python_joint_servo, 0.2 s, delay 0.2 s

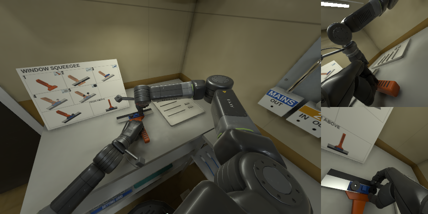R joints 98 54 -100 110 50 -81 92, 535 -276 838, -1 0 -100, 87 -49 -1, 24, tips 16 28 124, 25 66 125, 5 68 125, -10 40 58, -22 42 52. L joints 48 7 -70 105 10 -40 32, 422 -218 831, 32 -52 -79, -41 68 -61, 0, tips 21 -44 80, 17 -51 125, 6 -44 74, -10 -40 66, -22 -39 60. Torso joints 208. Base. Head -39 36. Camera 123 -56 1300, 55 -50 -67, -62 -78 8
right.servo_j([1.713, 0.936, -1.744, 1.920, 0.876, -1.406, 1.605])
right.gripper.move(0.024)
right.move_thumb(0.016, 0.028, 0.124)
right.move_index(0.025, 0.066, 0.125)
right.move_middle(0.005, 0.068, 0.125)
right.move_ring(-0.010, 0.040, 0.058)
right.move_little(-0.022, 0.042, 0.052)
left.servo_j([0.836, 0.130, -1.215, 1.830, 0.179, -0.697, 0.557])
left.gripper.move(0.000)
left.move_thumb(0.021, -0.044, 0.080)
left.move_index(0.017, -0.051, 0.125)
left.move_middle(0.006, -0.044, 0.074)
left.move_ring(-0.010, -0.040, 0.066)
left.move_little(-0.022, -0.039, 0.060)
torso.move(0.208)
base.move(0.000, 0.000, 0.000)
head.move(-0.676, 0.635)

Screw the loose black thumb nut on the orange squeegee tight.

right.servo_j([1.767, 1.110, -1.814, 1.874, 1.153, -0.850, 0.682])
right.gripper.move(0.029)
right.move_thumb(0.016, 0.025, 0.123)
right.move_index(0.024, 0.068, 0.125)
right.move_middle(0.006, 0.069, 0.125)
right.move_ring(-0.010, 0.040, 0.060)
right.move_little(-0.021, 0.040, 0.055)
left.servo_j([0.831, 0.132, -1.220, 1.818, 0.179, -0.696, 0.555])
left.move_thumb(0.022, -0.044, 0.080)
left.move_index(0.017, -0.048, 0.124)
left.move_middle(0.006, -0.044, 0.075)
